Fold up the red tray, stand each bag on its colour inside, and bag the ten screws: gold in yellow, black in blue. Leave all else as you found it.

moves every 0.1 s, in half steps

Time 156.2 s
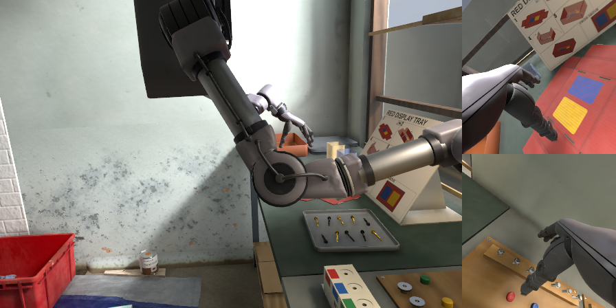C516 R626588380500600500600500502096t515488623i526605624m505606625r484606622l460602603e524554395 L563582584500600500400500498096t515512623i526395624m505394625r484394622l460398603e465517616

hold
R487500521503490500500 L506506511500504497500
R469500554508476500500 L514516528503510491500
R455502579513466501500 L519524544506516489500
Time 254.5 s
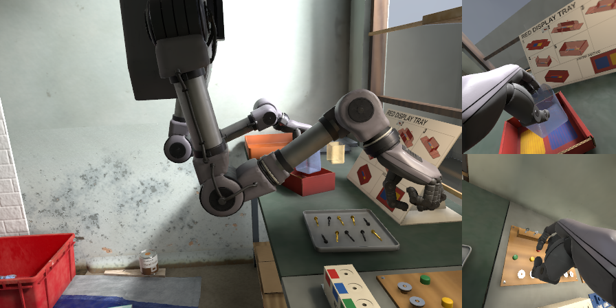C516 R587576401500600500592500462005t515532608i522561609m505544574r489540566l473538560e496568424 L569584548528596493409524466036t515478624i523428625m505426625r487432622l467431610e456567530

L500580500499510499500
L500562500
L500546500500502500500
L499526499t500504500i500496500m500496500r500495500l499495501
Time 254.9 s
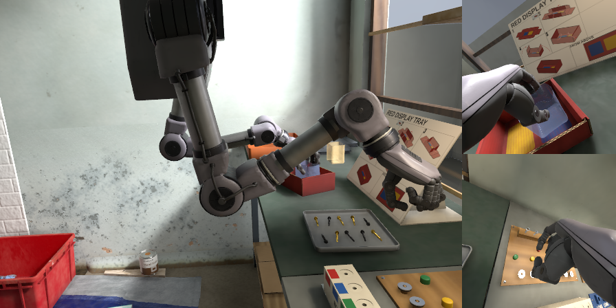C516 R587576401500600500592500462005t515532608i522561609m505544574r489540566l473538560e496568424 L569598548528596491408524470036t515478624i523428625m505426625r487432622l467431610e453566532

Lt500512501i501489501m500490501r499487501l498489501
Lt500516500i501484500m500486500r499484500l496482500
Lt500513500m500489500r499486500l497487499
Lr499490499
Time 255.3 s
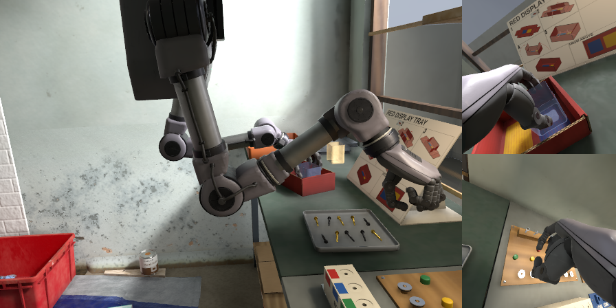C516 R587576401500600500592500462005t515532608i522561609m505544574r489540566l473538560e496568424 L569599548528596491408524470065t515493625i524413625m505413625r486416622l464414610e453566532

Ll499497499
hold
L501494501t500501500i500499500m500499500r500498500l499495499
L500468500t500502500i500498500m500498500r500498500l499496499
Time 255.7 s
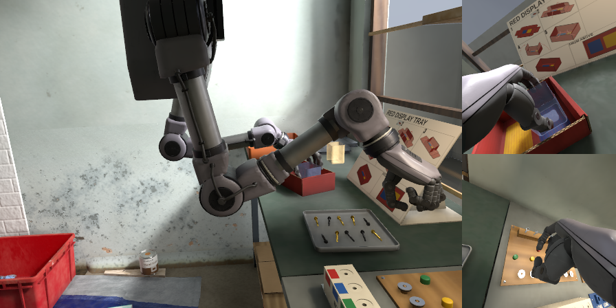C516 R587576401500600500592500462005t515532608i522561609m505544574r489540566l473538560e496568424 L569599548528596491408524470070t515496625i524411625m505411625r485410622l463411609e453566532

L500438500r500499500
L500422500t500503500i500497500m500497500r500497500l499497499
L501426501i500497500
L500454500m500498500
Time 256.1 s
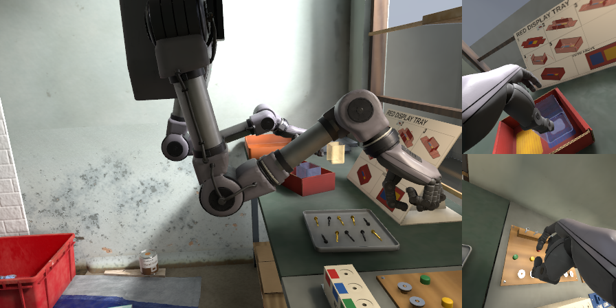C516 R587576401500600500592500462005t515532608i522561609m505544574r489540566l473538560e496568424 L569585548528596491408524470076t515499625i525408625m505408625r485407622l462408608e455566534

L500482500
hold
hold
L524502538503502500500
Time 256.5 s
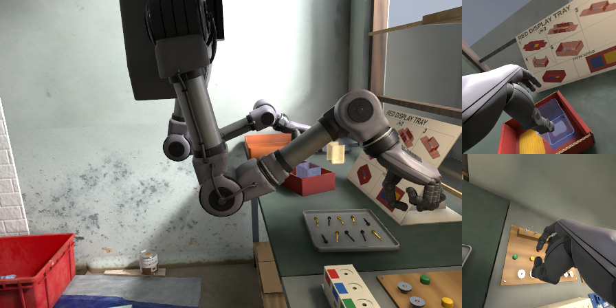C516 R587576401500600500592500462005t515532608i522561609m505544574r489540566l473538560e496568424 L569583548528596491408524470078t515500625i525407625m505407625r485407622l462407608e456566534

L547504577504506501500
L559502603507508501500
L557500601506508500500
L556504594506506500500
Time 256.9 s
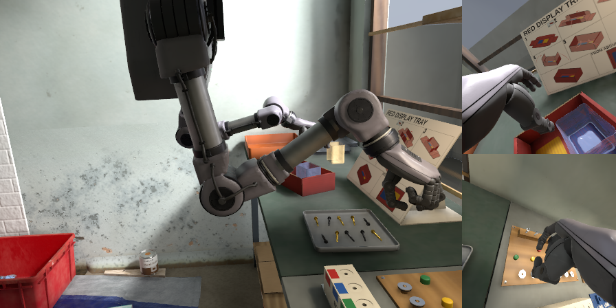C516 R587576402500600500592500462005t516532608i522561609m505544574r489540566l473538560e496568424 L580583566527596493406524475078t515500625i525407625m505407625r485407622l462407608e463560565

L556504594506506500500
L557504596506506500500
L556504597507508501500
L556504597507508501500
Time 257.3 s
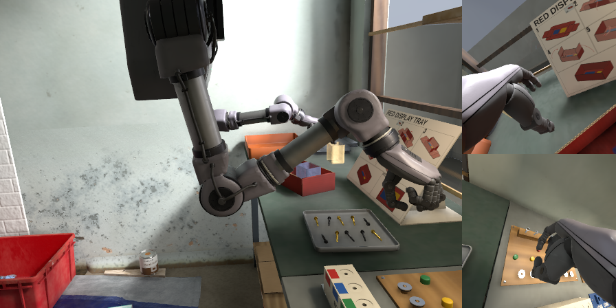C516 R587576401500600500592500462005t515532608i522561609m505544574r489540566l473538560e496568424 L591584586526597495405524481078t515500625i525407625m505407625r485407622l462407608e474551581

L557504596506508500500
L557504596506506500500
L557504596507506501500
L557504596507506501500
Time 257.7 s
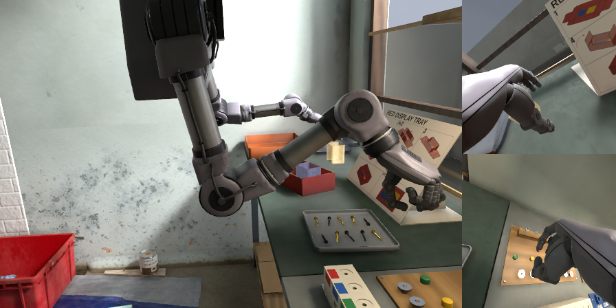C516 R587576401500600500592500462005t515532608i522561609m505544574r489540566l473538560e496568424 L603585607525597498404524487078t515500625i525407625m505407625r485407622l462407608e488546586

L557504596508506500500
L557504596508508500500
L553504589507508501500
L536502555
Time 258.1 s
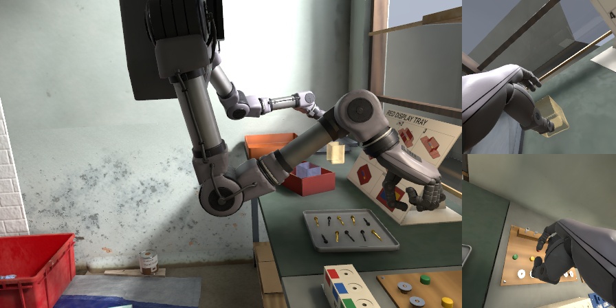C516 R587576401500600500592500462005t515532608i522561609m505544574r489540566l473538560e496568424 L614586627524597501403524493078t515500625i525407625m505407625r485407622l462407608e509540586

L514504520
hold
hold
hold
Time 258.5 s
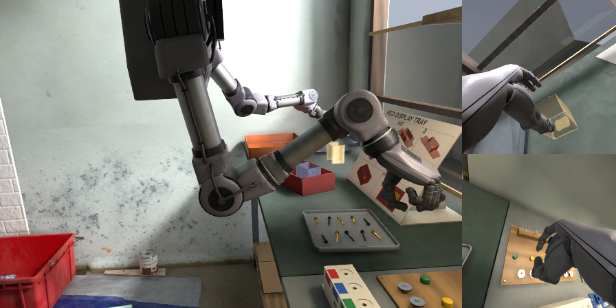C516 R586576401500600500592500462005t515532608i522561609m505544574r489540566l473538560e496568424 L616586629524597501403524494078t515500625i525407625m505407625r485407622l462407608e513538585

hold
L501498499
hold
hold
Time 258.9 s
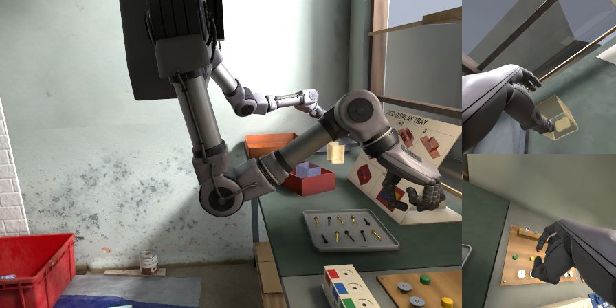C516 R587576401500600500592500462005t515532608i522561609m505544574r489540566l473538560e496568424 L616586629524597502403524494078t515500625i525407625m505407625r485407622l462407608e513538585

hold
L500522500
L499542499t500499500i500502500m500502500r500502500l500501501
L499552499t500497500i500503500m500501500l500502501
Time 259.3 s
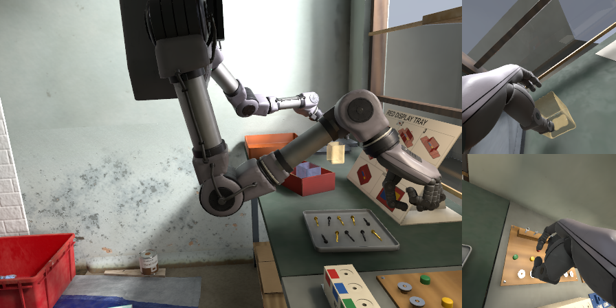C516 R587576401500600500592500462005t515532608i522561609m505544574r489540566l473538560e496568424 L616591629524597501403524494076t515499625i525408625m505408625r485407622l462408608e514539584

L497548500t500494501i500504501m500502500r501506500l501505502
L499542501t500498500i500503500m500502500r500502500l500501500
L500534500t500497500i500504500m500505500r500504500l500502501
L501522499r500502500l500502500
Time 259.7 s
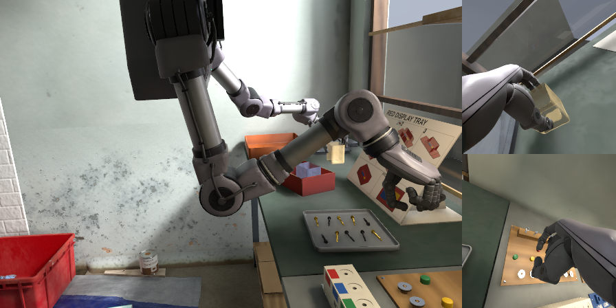C516 R587576401500600500592500462005t515532608i522561609m505544574r489540566l473538560e496568424 L616599629524597501403524494068t515495625i524413625m505411625r486412622l463412609e518538581

Lt500501500i500501500m500501500
L499500501t500495500i500504500m500501500
Lt500499500i500502500m500503500r500502500l500501500
Lt500495500i500505500m500505500r500505500l501505500
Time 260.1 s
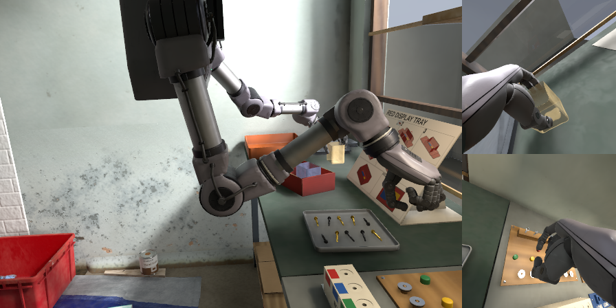C516 R587576401500600500592500462005t515532608i522561609m505544574r489540566l473538560e496568424 L616600629524597502403524494062t515492625i524416625m505414625r486414622l464414609e518539581

Li500505500m500505500l501506500
Li500505500m500505500r500505500l501505500
Lt500497500m500505500r500504500
Lt500497500m500503500
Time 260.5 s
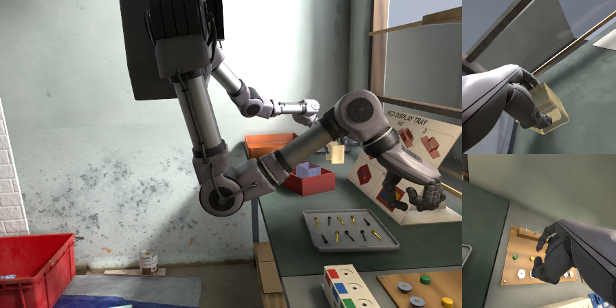C516 R587576401500600500592500462005t515532608i522561609m505544574r489540566l473538560e496568424 L616600629524597502403524494054t515489625i523421625m505420625r486419622l465420609e518538581

Lt500497500l500501500
Li500502500m500501500r500503500l501503500
Lt500494499i500505499m500503499r501506500l501506500
Lt500494499r501507500l501506500
L500498500t500494499i500504500m500503500r501506500l501505500
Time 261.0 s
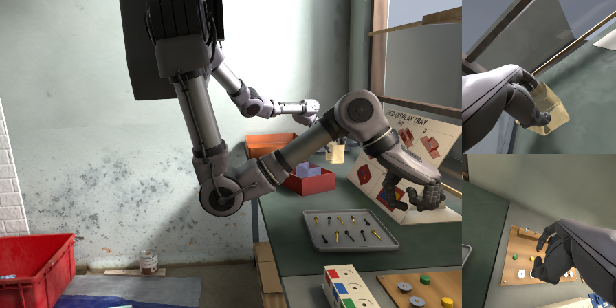C516 R587576401500600500592500462005t515532608i522561609m505544574r489540566l473538560e496568424 L616600629524597502403524494044t515483624i523425625m505423625r487426622l466425609e518538581

L500486500t500498500m500503500r500505500l501504500
L500470500l501504500
L500448500i500502500m500502500r500503500
L500430500m500502500r500503500l501503500
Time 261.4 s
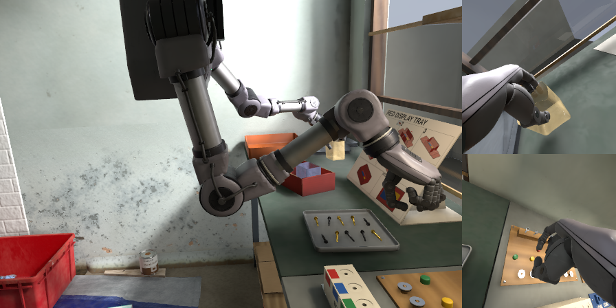C516 R587576401500600500592500462005t515532608i522561609m505544574r489540566l473538560e496568424 L616594629524597502403524494040t515481624i523427625m505426625r487431622l467430609e515539583

L500414500
L494414497i500501500
L483426483500498500500m500501500r500501500l500501500
L466448466500494500500
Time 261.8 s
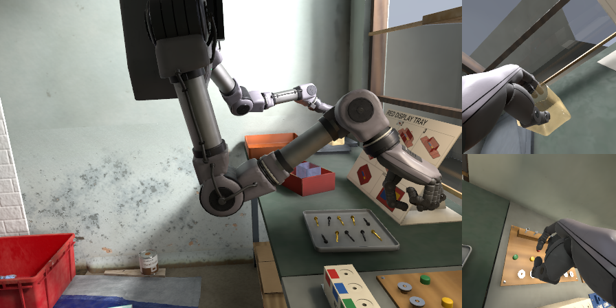C516 R587576401500600500592500462005t515532608i522561609m505544574r489540566l473538560e496568424 L615577628524597502403524493038t515481624i523428625m505428625r487433622l468432609e508538588

L447476442500490500500i500501500r500501500l500501500
L433492428499488499500
L425500420497488500500m500501500l500501500
L424500417497488500500
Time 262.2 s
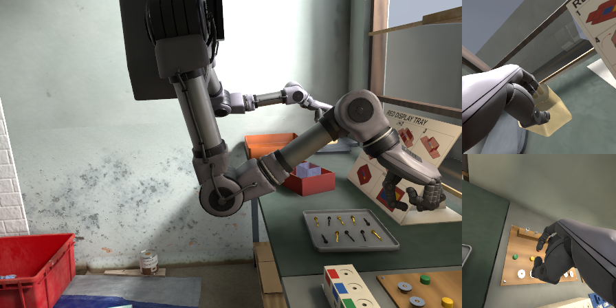C516 R586576401500600500592500462005t515532608i522561609m505544574r489540566l473538560e496568424 L602573614524597504404524486037t515481624i523429625m505429625r488434622l468433609e487539594

L423500416499488499500r500501500
L424502417499488499500
L426502418499488501500
L427502420499488501500
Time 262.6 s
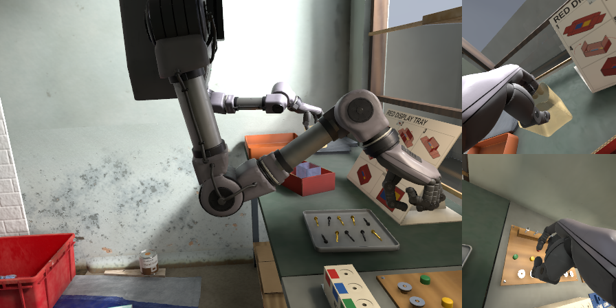C516 R586576401500600500592500462005t515532608i522561609m505544574r489540566l473538560e496568424 L586573597524597506406525477037t515481624i523429625m505429625r488435622l468433609e470535596

L426500421499488501500
L425502420499488501500
L425502420499488501500
L429504421500488500500
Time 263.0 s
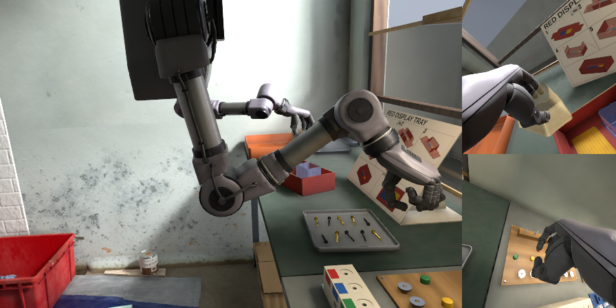C516 R587576401500600500592500462005t515532608i522561609m505544574r489540566l473538560e496568424 L572573582523597508408524470037t515481624i523429625m505429625r488435622l468433609e457541589

L439514434500490500500
L453524451499492501500
L476520473
L493508493
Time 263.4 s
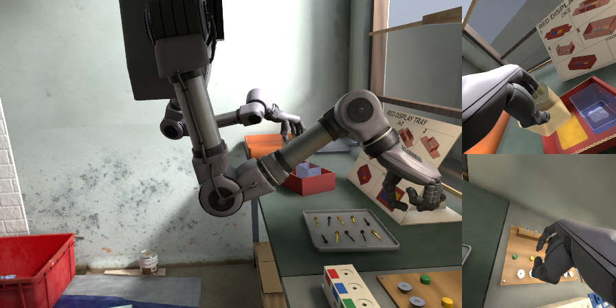C516 R586576401500600500592500462005t515532608i522561609m505544574r489540566l473538560e496568424 L560577569523597509410524463037t515481624i523429625m505429625r488435622l468433609e448554567

hold
hold
hold
hold
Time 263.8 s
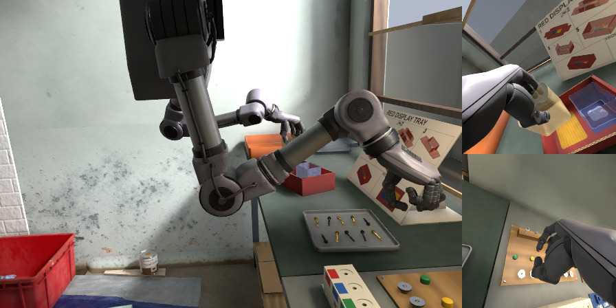C516 R587576401500600500592500462005t515532608i522561609m505544574r489540566l473538560e496568424 L560577570523597509410524464037t515481624i523429625m505429625r488435622l468433609e448554567

L500502500
hold
L499502499
hold
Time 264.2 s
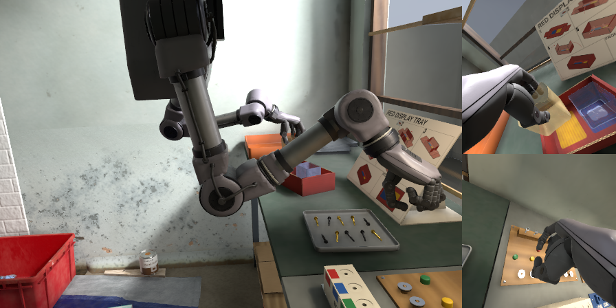C516 R587576401500600500592500462005t515532608i522561609m505544574r489540566l473538560e496568424 L560577569522597509410524464037t515481624i523429625m505429625r488435622l468433609e448554566

hold
hold
L500538500500504500500
L499576501500508500500
L496592499500508500500
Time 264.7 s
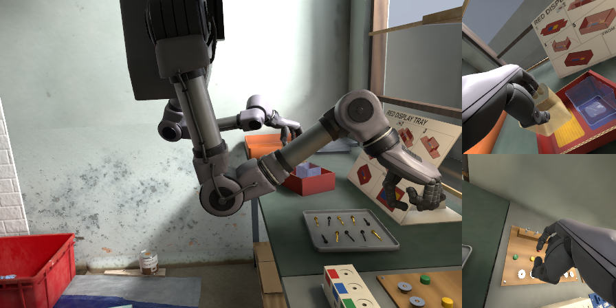C516 R587576401500600500592500462005t515532608i522561609m505544574r489540566l473538560e496568424 L560585570522597508409524466037t515481624i523429625m505429625r488435622l468433609e446555563

L497580500500508500500
L500562500
L499546501
L500524500t500503501i500496501m500496501r499494501l499496501
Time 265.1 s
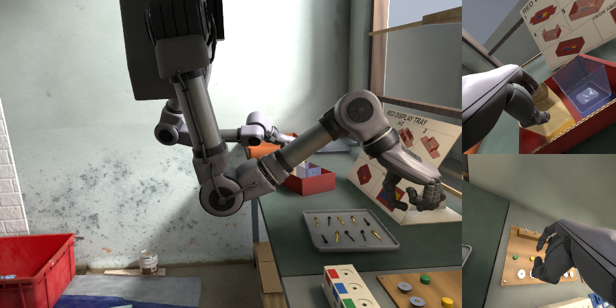C516 R587576401500600500592500462005t515532608i522561609m505544574r489540566l473538560e496568424 L560598570523597508408524469037t515481624i523429625m505429625r488435622l468433609e445557557

Lt500510501i501488501m500487501r499484501l497487501
Lt500513500i502483500m500483500r498479500l496480500
Lt500511499m500486499l497485499
Lr499490499
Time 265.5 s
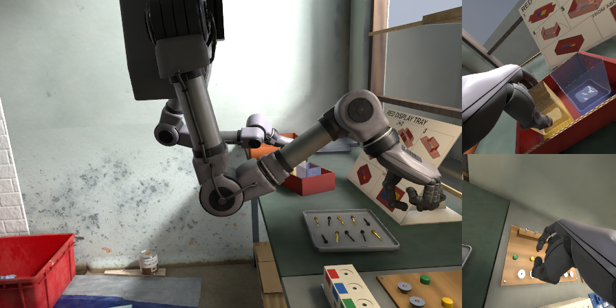C516 R587576401500600500592500462005t515532608i522561609m505544574r489540566l473538560e496568424 L560599570523597508408524469065t515493625i524413626m505413625r486415622l464414610e445557557

Lm500498500l499496499
L500500500t500501500i500499500
L500494500
L500466500
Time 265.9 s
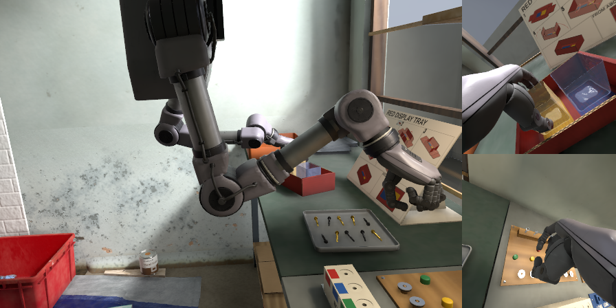C516 R587576401500600500592500462005t515532608i522561609m505544574r489540566l473538560e496568424 L560599570523597508408524469070t515496624i524411625m505411625r485410622l463410609e445557557

L499436501
L494418509
L490422516500498500500
L489440517500496500500
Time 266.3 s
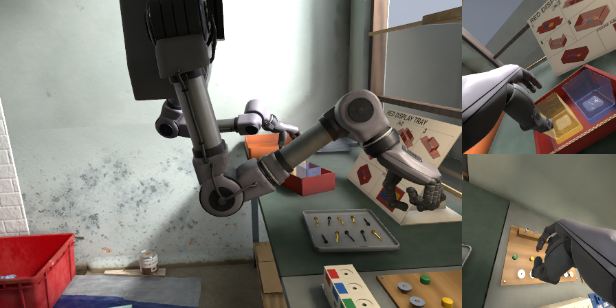C516 R587576401500600500592500462005t515532608i522561609m505544574r489540566l473538560e496568424 L559584571523597508408524469070t515496624i524411625m505411625r485410622l463410609e444550570

L490464516500494500500
L490476513
L489478514500496500500
L489478520500496500500
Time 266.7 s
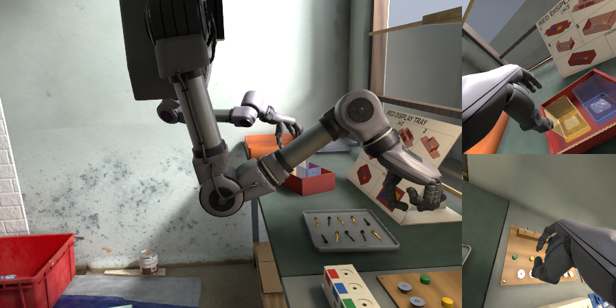C516 R587576401500600500592500462005t515532608i522561609m505544574r489540566l473538560e496568424 L557578574523597508409524466070t515496624i524411625m505411625r485410622l463410609e444539584

L489478523501494501500
L490478516e557348618
L494486506500498500500e556378586
Le530446535
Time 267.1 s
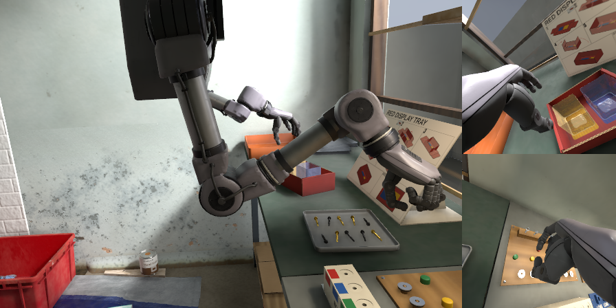C516 R587576402500600500592500462005t515532608i522561609m505544574r489540566l473538560e496568424 L555574577522597510410524464070t515496624i524411625m505411625r485410622l463410609e453514604

hold
hold
L501500501
hold
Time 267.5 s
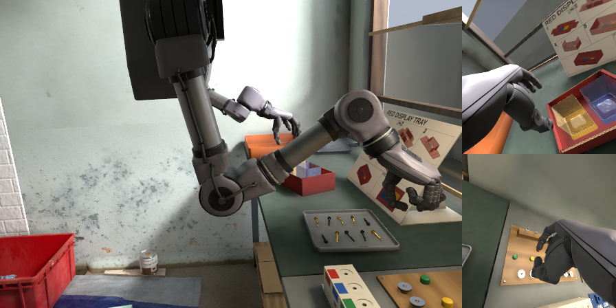C516 R587576401500600500592500462005t515532608i522561609m505544574r489540566l473538560e496568424 L555574577522597509410524463070t515496624i524411625m505411625r485410622l463410609e453513605

B499501502
B496502509
B491504520
B485507531
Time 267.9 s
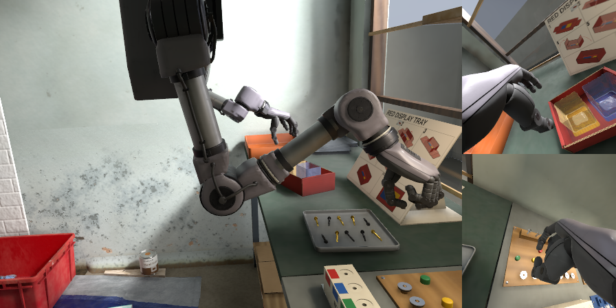C516 R587576405500600500593500464005t515532608i522561609m505544574r489540566l473538560e495568425 L551574580522597510411524461070t515496624i524411625m505411625r485410622l463410609e448513605

B479510542
B474512552
B470514560
B467515568
